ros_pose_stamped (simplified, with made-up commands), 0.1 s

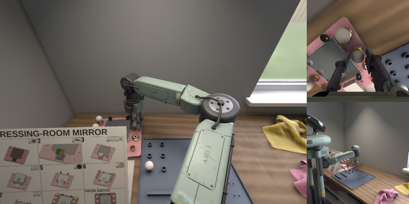R 744 98 68, 0 0 -100, -49 -87 0, 42. Base. Camera 244 0 549, 83 0 -56, 0 -100 0
pose: {position: {x: 0.7438, y: 0.0979, z: 0.0681}, orientation: {x: -0.967, y: 0.256, z: 0.000, w: 0.002}}
gripper: {position: 0.0422}
base: {forward: 0.0000, left: 0.0000, turn_left: 0.000}

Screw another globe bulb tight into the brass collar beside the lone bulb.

pose: {position: {x: 0.7438, y: 0.0979, z: 0.0681}, orientation: {x: -1.000, y: 0.010, z: 0.000, w: 0.002}}
base: {forward: -0.0001, left: 0.0001, turn_left: 0.000}
